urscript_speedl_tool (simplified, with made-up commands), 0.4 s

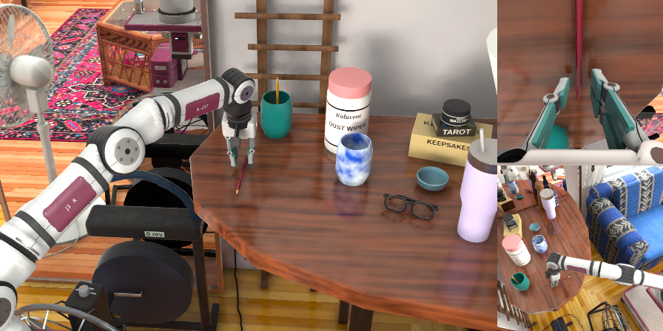R -42 1020 1380, 3 98 18, -99 0 14, 31. Camera 1058, -1 61 80, 100 2 0

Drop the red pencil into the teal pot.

speedl(in_tool([0.002, -0.004, 0.008, 0.00, 0.00, 0.00]), a=5)
rq_move(190)
